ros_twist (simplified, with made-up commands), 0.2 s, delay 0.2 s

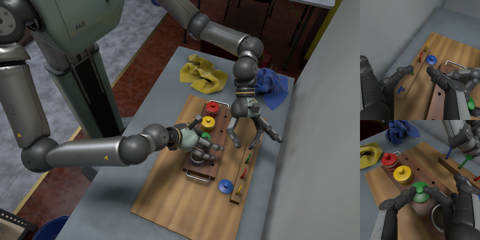R 558 5 921, 27 71 -65, 93 -36 0, 11, tips 0 -16 144, 23 78 145, 0 13 146, -23 77 145. L 694 41 964, 48 -61 -63, -79 -62 0, 28, tips 0 24 145, 23 -102 129, 0 -22 147, -23 -103 129. Base. Camera 751 -401 1664, -33 46 -83, 81 59 1

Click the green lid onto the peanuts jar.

right_twist: {linear: {x: -0.004, y: -0.001, z: 0.016}, angular: {x: 0.00, y: 0.00, z: 0.00}}
right_gripper: {position: 0.000}
right_thumb: {thumb_x: 0.000, thumb_y: -0.039, thumb_z: 0.028}
right_index: {index_x: 0.000, index_y: -0.007, index_z: 0.000}
right_middle: {middle_x: 0.000, middle_y: 0.054, middle_z: 0.048}
right_ring: {ring_x: 0.000, ring_y: -0.005, ring_z: 0.003}
left_twist: {linear: {x: -0.003, y: -0.001, z: 0.002}, angular: {x: 0.00, y: 0.00, z: 0.00}}
left_gripper: {position: 0.027}
left_thumb: {thumb_x: 0.000, thumb_y: 0.000, thumb_z: 0.000}
left_index: {index_x: 0.000, index_y: 0.000, index_z: 0.000}
left_middle: {middle_x: 0.000, middle_y: 0.000, middle_z: 0.000}
left_ring: {ring_x: 0.000, ring_y: 0.000, ring_z: 0.000}
cmd_vel: {linear: {x: 0.000, y: 0.000}, angular: {z: 0.00}}
